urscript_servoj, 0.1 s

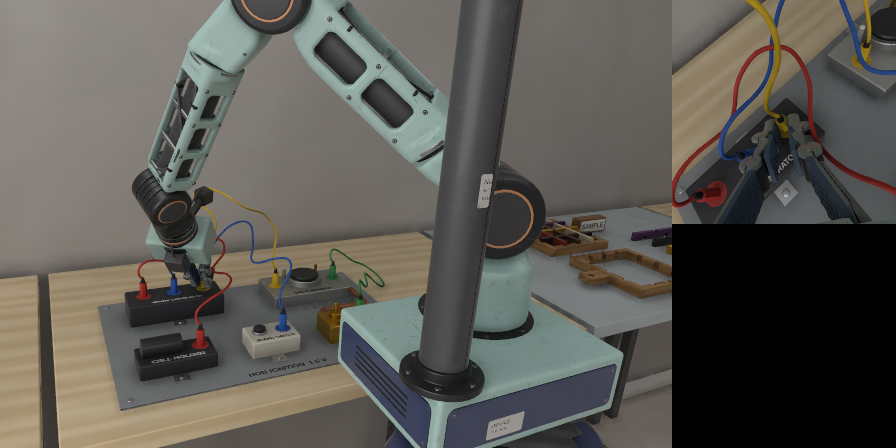R joints -64 43 -19 111 -57 34 132, 492 249 74, 58 -33 -75, -52 -85 -2, 11. Torso joints 403. Base. Camera -506 491 524, 84 -44 -31, -44 -89 6
servoj([-1.1225, 0.7570, -0.3368, 1.9307, -0.9908, 0.5960, 2.3075])
rq_move(234)
set_torso([0.403])
set_base([0.000, 0.000, 0.0000])

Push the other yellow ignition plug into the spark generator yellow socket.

servoj([-1.0900, 0.7811, -0.3129, 1.9163, -0.9678, 0.5685, 2.2821])
rq_move(255)
set_torso([0.402])
set_base([0.000, 0.000, 0.0001])
